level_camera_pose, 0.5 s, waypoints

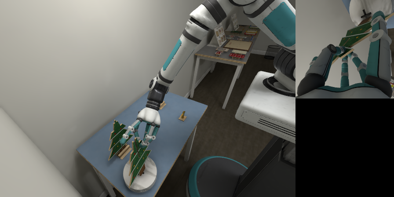R -51 489 337, -34 64 -69, 86 -9 -50, 1, tips 0 -9 146, 96 -31 142, 6 6 147, -4 6 145, -89 -29 145. Camera 702, -3 61 79, 100 5 0
R487622334466564431586491450001t500500500i500500500m500500500r500500500l500500500

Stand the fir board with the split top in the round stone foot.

R487624334466564431586491450028t502525482m481477477r520469465
